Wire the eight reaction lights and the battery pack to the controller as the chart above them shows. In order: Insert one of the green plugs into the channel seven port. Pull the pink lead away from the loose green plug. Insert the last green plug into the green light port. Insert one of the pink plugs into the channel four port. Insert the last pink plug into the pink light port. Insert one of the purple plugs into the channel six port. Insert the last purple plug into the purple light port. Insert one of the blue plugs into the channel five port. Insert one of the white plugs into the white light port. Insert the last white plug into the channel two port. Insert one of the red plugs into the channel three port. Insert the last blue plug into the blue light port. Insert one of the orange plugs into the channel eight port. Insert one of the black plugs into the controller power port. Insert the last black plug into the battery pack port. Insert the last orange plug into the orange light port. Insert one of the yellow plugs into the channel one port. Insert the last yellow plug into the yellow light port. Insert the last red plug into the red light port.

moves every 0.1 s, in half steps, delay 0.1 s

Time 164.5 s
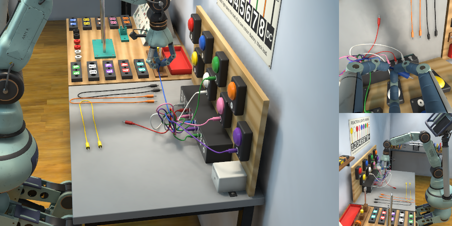C531 R498693654505599509551489585010t500477633i507501636m492501636e415611619

R521482582
R521484576502498499500
R518486562
R515490544500502500500
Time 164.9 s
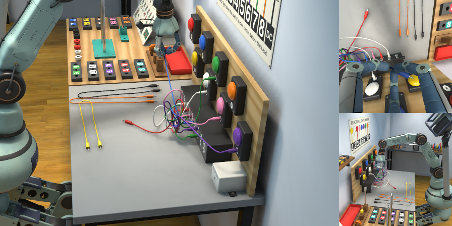C531 R502690670505599510547489587010t500477633i507501636m492501635e422616626

R514498518502516499500
R517506493504532499500
R522510480505546496500
R530512478505556496500
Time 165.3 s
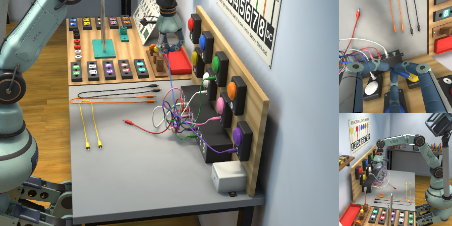C531 R507691670510599510568486572010t500477633i507501636m492501635e424618627

R533512481503558497500
R537512484502560495500
R538510487502560495500
R538506494502558495500
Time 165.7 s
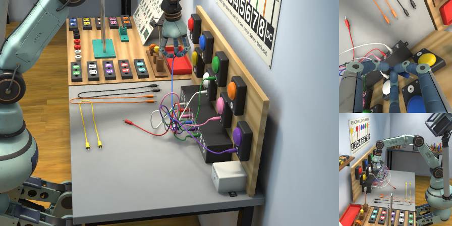C531 R514693667515599507590483540010t500477633i507501636m492501635e426620627

R535506497500542496500
R529502502501522497500
R520500503499508498500
R513500501499502498500
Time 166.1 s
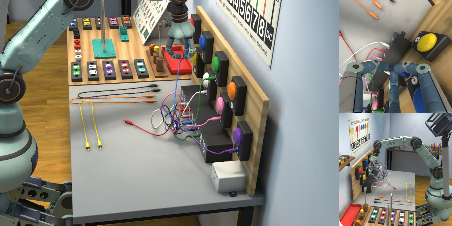C531 R521693667518598504596481520010t500477633i507501636m492501635e431624629

hold
hold
R501498502
hold
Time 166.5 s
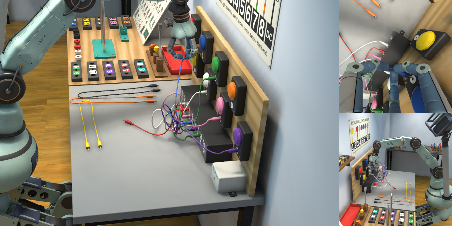C531 R522693667519598504596481520010t500477633i507501636m492501635e431624629

R500500500
hold
R503500497
R508502493
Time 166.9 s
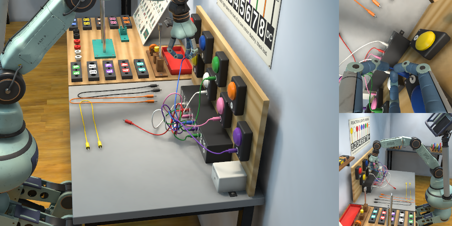C531 R522693667519598503596481520010t500477633i507501636m492501635e431624629

R512506491
R512508493
R511510496
R512508497
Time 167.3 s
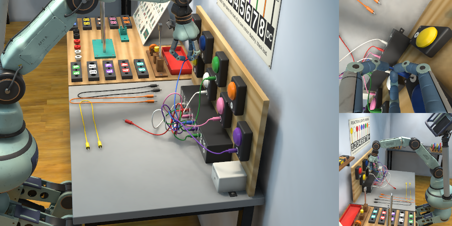C531 R524695666519598504596481520010t500477633i507501636m492501635e433626629

R508502499
R505494502
R503490503
R504488505
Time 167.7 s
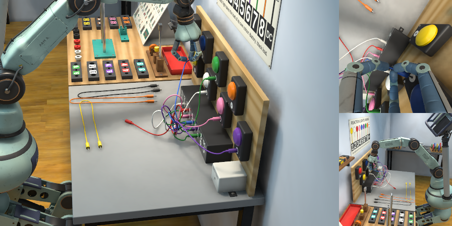C531 R525694666518598503596481520010t500477633i507499635m492499635e434627630

R504486505502500493500
R508488503503500486500
R512490504505500479500
R519494505507500474500
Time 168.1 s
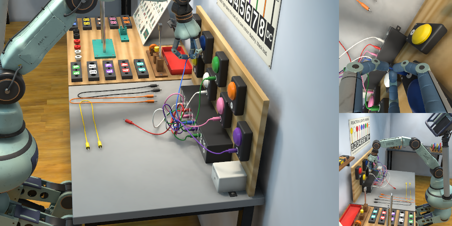C531 R527692666527596505594473519011t500476633i507498635m492498635e431624629

R521496505507500467500
R524496506507500467500
R528494506505500479500i489505496m511505496
R528496506503500490500
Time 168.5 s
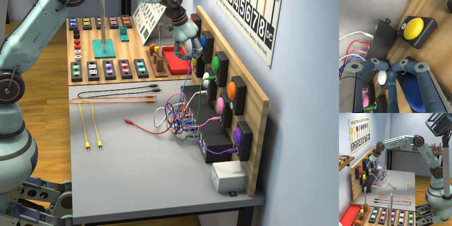C531 R530692667544589509588455518015t500474634i508493633m492493633e426619626

Ri489506496m511506496
R521496505
hold
hold
R504498500
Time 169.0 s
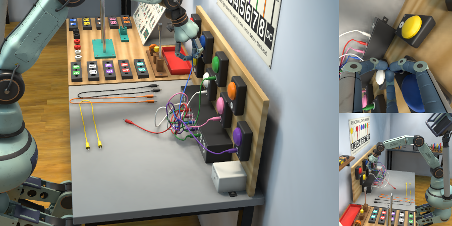C531 R531692667545589509587454518019t500473634i508490632m492490632e426619627

R491498499
R484500498
R484500498
hold
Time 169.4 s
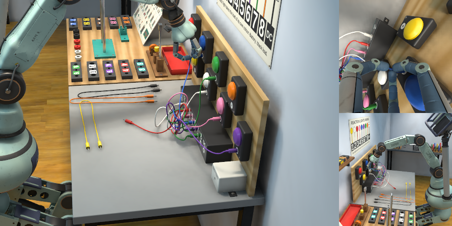C531 R528692667546588509587453517010t500477633i508499636m492499636e423617625

R496498500
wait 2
Ri514512496m487512496
R497496499i516514494m485514494
R498494501i517515494m484515494
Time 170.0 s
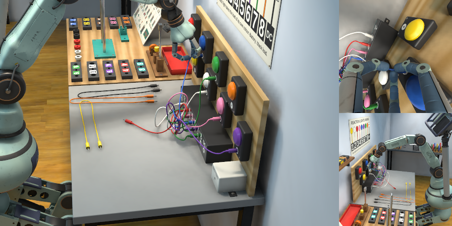C531 R527692667546588509587453517016t500477633i512505633m488505633e422616625

R498494501i506505499m493505499
R495484498i500500502m500500502
R488468496i497497503m503497503
R472452494
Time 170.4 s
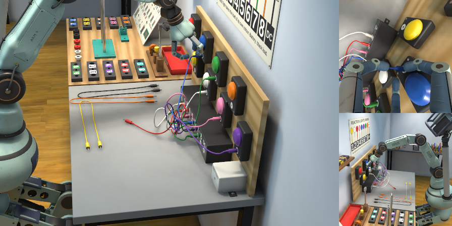C531 R527689666546588509587453517034t500477633i522513631m478513632e420615624

R457450493
R446492504498500505500t500501499
R442548516498502511500
R439582524497502519500
